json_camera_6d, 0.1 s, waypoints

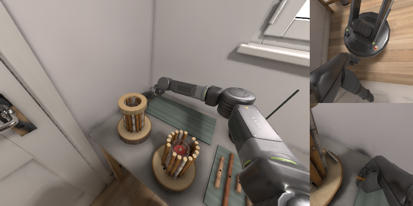R -83 38 668, -23 89 40, -85 -39 36, 2, tips 15 33 124, 16 57 126, 6 44 73, -10 40 65, -21 39 58. L -341 503 348, -54 66 52, -84 -42 -34, 96, tips 15 12 123, 21 -106 124, 4 -106 125, -13 -107 122, -28 -104 102. Base. Head -24 32. Camera 1270, 7 -76 -65
{"right": {"position": [-0.083, 0.038, 0.668], "rotation": [-0.476, 0.255, -0.842, -0.848, -0.386, 0.363], "gripper": 0.002, "thumb": [0.015, 0.033, 0.124], "index": [0.016, 0.057, 0.126], "middle": [0.006, 0.044, 0.073], "ring": [-0.010, 0.040, 0.065], "little": [-0.021, 0.039, 0.058]}, "left": {"position": [-0.341, 0.503, 0.348], "rotation": [0.001, 0.620, -0.785, -0.842, -0.423, -0.335], "gripper": 0.096, "thumb": [0.015, 0.012, 0.123], "index": [0.021, -0.106, 0.124], "middle": [0.004, -0.106, 0.125], "ring": [-0.013, -0.107, 0.122], "little": [-0.028, -0.104, 0.102]}, "base": [0.000, 0.000, 0.000], "head": [-0.423, 0.558]}

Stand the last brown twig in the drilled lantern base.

{"right": {"position": [-0.069, 0.016, 0.652], "rotation": [-0.451, 0.362, -0.816, -0.875, -0.358, 0.325], "gripper": 0.000, "thumb": [0.015, 0.036, 0.124], "index": [0.017, 0.054, 0.126], "middle": [0.006, 0.044, 0.072], "ring": [-0.010, 0.040, 0.064], "little": [-0.021, 0.039, 0.058]}, "left": {"position": [-0.341, 0.503, 0.348], "rotation": [0.002, 0.622, -0.783, -0.840, -0.424, -0.338], "gripper": 0.096, "thumb": [0.015, 0.012, 0.123], "index": [0.021, -0.106, 0.124], "middle": [0.004, -0.106, 0.125], "ring": [-0.013, -0.107, 0.122], "little": [-0.028, -0.104, 0.102]}, "base": [0.000, 0.000, 0.000], "head": [-0.420, 0.560]}
